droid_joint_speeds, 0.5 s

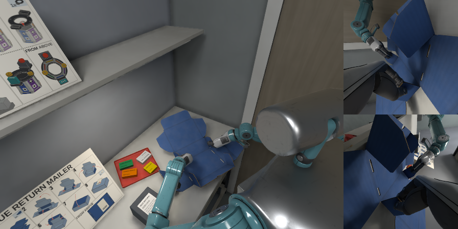R joints 33 37 -39 110 46 -45 -62, 542 -124 62, 73 0 -68, 1 100 0, 0, tips 14 37 124, 22 49 125, 5 50 125. L joints 38 36 -48 109 41 -43 -55, 543 95 61, 74 -1 -68, 1 100 0, 0, tips 14 -39 124, 19 -51 125, 4 -51 124. Torso joints 271. Base. Camera -23 421 881, 70 -37 -61, -51 -86 -6

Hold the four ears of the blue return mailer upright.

[0.04, 0.01, -0.06, -0.07, 0.24, -0.22, 0.09, 1.00, 0.000, 0.000, 0.000, 0.000, 0.000, 0.000, 0.000, 0.000, 0.000, 0.06, 0.00, -0.07, -0.09, 0.34, -0.20, 0.04, 1.00, 0.000, 0.000, 0.000, 0.000, 0.000, 0.000, 0.001, -0.003, 0.001, -0.001, 0.000, 0.000, 0.000]
